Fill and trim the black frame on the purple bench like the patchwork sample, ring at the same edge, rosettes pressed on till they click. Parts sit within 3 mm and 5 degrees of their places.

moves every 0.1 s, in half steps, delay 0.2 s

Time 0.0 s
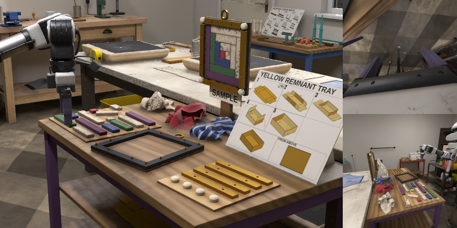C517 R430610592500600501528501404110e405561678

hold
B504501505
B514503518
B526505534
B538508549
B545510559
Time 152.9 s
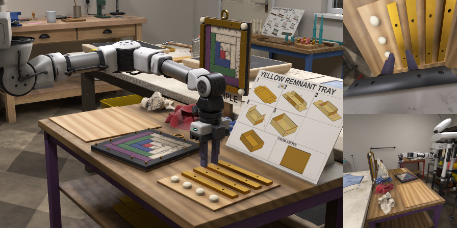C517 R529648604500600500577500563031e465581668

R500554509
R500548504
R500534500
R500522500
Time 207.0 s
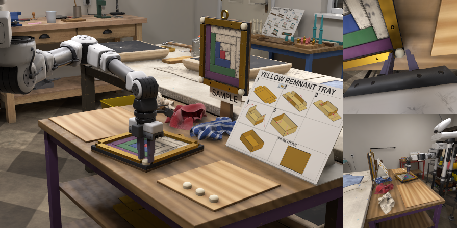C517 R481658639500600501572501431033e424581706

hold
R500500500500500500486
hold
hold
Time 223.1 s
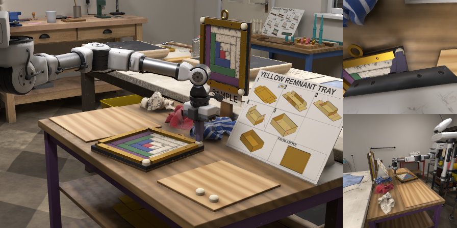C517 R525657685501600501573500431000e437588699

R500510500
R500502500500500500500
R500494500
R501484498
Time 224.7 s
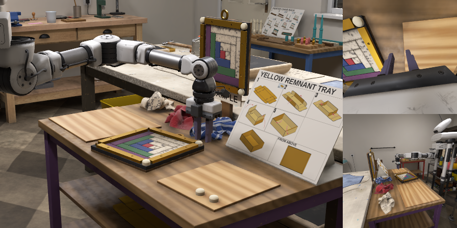C517 R526644646500600501574501433032e448579689

R502510394
R503514397500498500500e542514448
R504518404
R502520415498498499500
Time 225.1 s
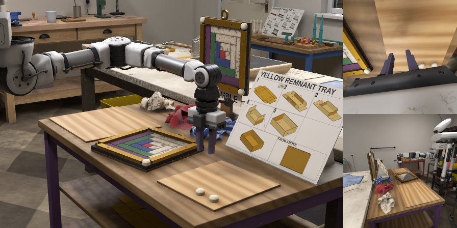C517 R527646623500600501575501434032e458579679

R503520431
R502522449
R502518467
R501512482
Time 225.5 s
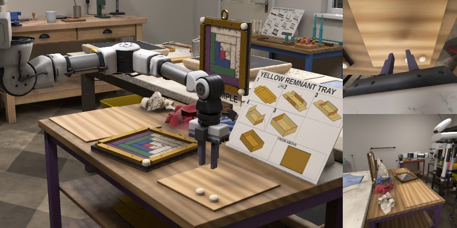C517 R528650604500600500576500435032e465583668

R499506493
hold
R500500500
hold
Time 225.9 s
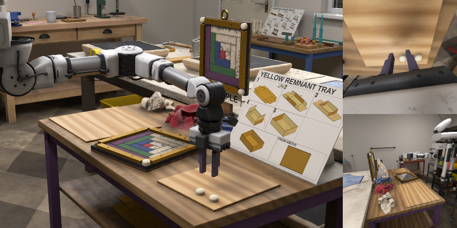C517 R528653599500600500576500435032e467584665

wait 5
R497502496
R492504489
R485508481502500501500
R480514473
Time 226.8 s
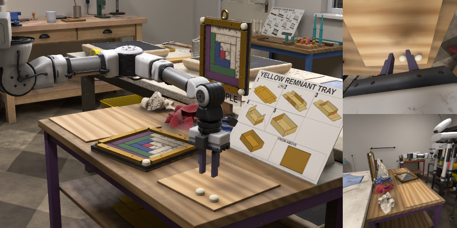C517 R528653599500600500576500435032e467584665

R476524469
R477532472503500499500
R486534483
R495530493500500500500
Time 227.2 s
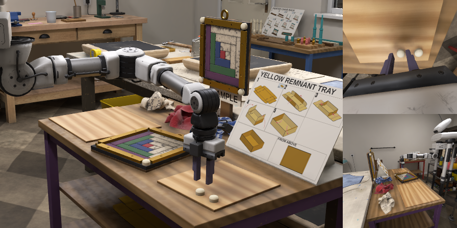C517 R523657593500600501576501435032e468585663

R498522499
R500512500
R500506500
R500502500
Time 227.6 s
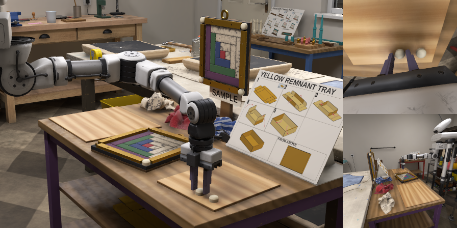C517 R522663591500600502576501435032e469588661

hold
R500500500500500500468
hold
hold
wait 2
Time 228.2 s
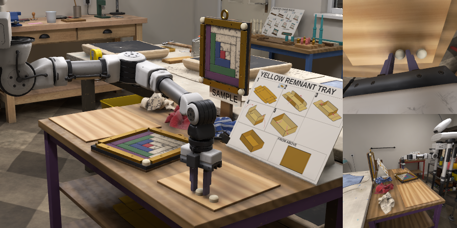C517 R522663591500600502576501435032e469589661

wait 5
R500492500
R499482502
R495466509
R485456519
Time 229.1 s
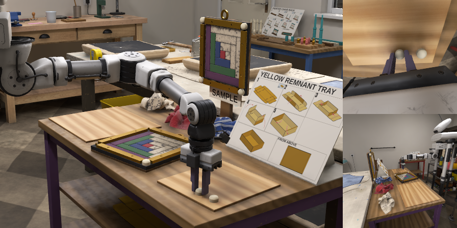C517 R522663591500600502576501435025e469588661

R469456540
R454460560
R442468573
R434476580499502502500
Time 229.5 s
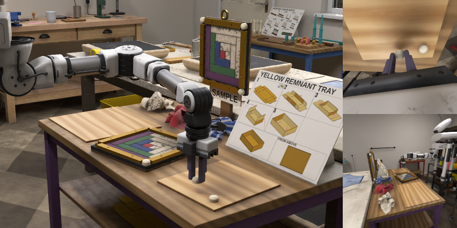C517 R518654596500600502576501435025e466583667

R432480584
R431484586
R431490586500502500500e416494575
R433494587
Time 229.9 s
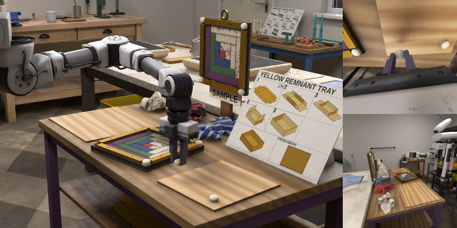C517 R504648613500600501576500435025e452578685

R433494587
R431496586499502502500
R431498586
R433500587500502500500
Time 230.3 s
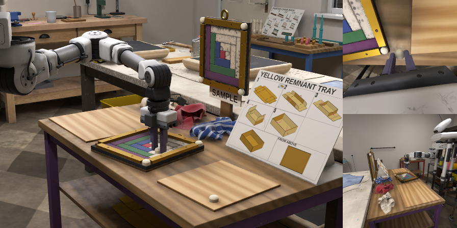C517 R491647629501600501575500434025e432577701

R433502587
R431504586
R430506587501502503500
R430508587
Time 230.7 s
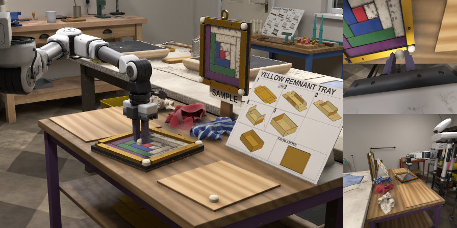C517 R476647648501600500574500433025e407576710

R431510586500502500500
R432512584e384512492
R437514580
R442518573
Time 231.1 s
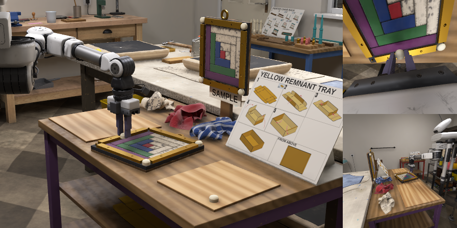C517 R459648669500600500573500432025e381576713

R454518560
R465518545
R477514531502502501500
R486510517
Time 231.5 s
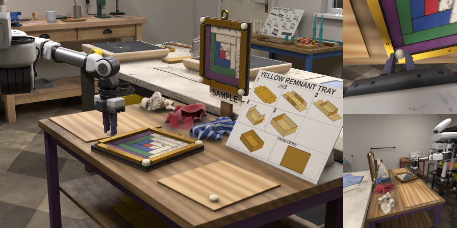C517 R447651684500600500573500432025e360578709

R494506508
hold
hold
hold
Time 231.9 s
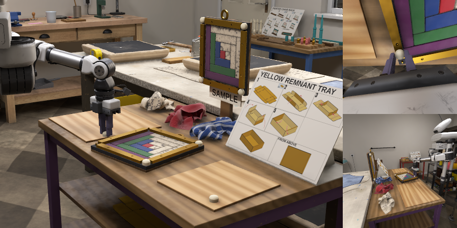C517 R442654689500600500572500431025e356578708

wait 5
R497500496
R493500492
R488502489
R483502484
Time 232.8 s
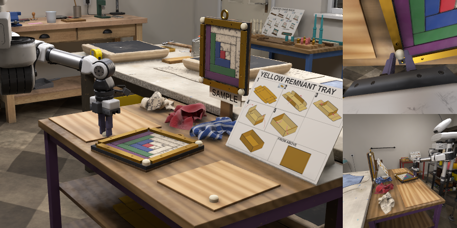C517 R442654689500600500572500431025e356578708

R483502482
R483502482
R483504484
R485504485500498500500
